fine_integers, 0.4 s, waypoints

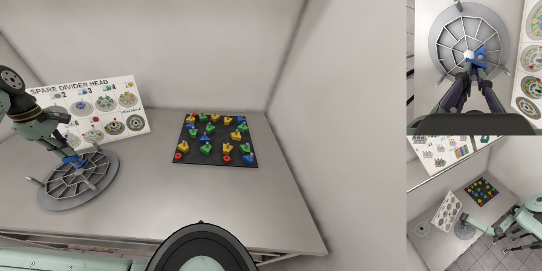R 569 480 138, 0 -1 -100, 97 25 0, 10. Base. Camera 239 -2 508, 73 -2 -68, -2 -100 0
56853,47985,13763,19165,24826,-121,1021,0,0,0

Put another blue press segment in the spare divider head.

55322,52080,9937,18979,25033,-10,643,1,10,0
